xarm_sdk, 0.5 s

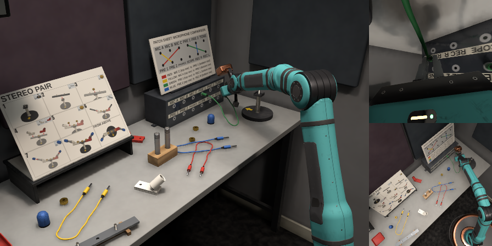R 232 -955 85, 14 -80 -59, 96 26 -12, 13. Base. Camera 628 763 790, -9 -89 -45, -99 11 0
arm.set_servo_cartesian([232.0, -954.7, 84.8, -168.8, 53.2, 114.1])
arm.set_gripper_position(98)
base.move(0.0, 0.0, 0.0)

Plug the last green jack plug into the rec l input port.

arm.set_servo_cartesian([220.7, -938.5, 104.1, -146.4, 48.8, 152.9])
arm.set_gripper_position(2)
